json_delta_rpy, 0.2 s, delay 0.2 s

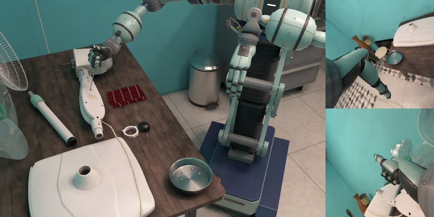R 500 -569 240, 70 71 -4, 69 -65 33, 0, tips 67 95 80, 23 49 68, 5 48 69, -12 42 65. L 517 -40 298, 0 0 -100, -100 0 0, 96, tips 15 12 123, 21 -106 124, 4 -106 125, -13 -107 122. Camera 1496 97 982, -71 -29 -64, -38 93 0

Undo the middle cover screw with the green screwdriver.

{"right": {"position": {"x": -8.5, "y": 2.4, "z": -1.3}, "rotation": {"roll": -1.5, "pitch": 2.4, "yaw": 8.7}, "ring": {"ring_x": 0.3, "ring_y": -0.7, "ring_z": -1.1}}}
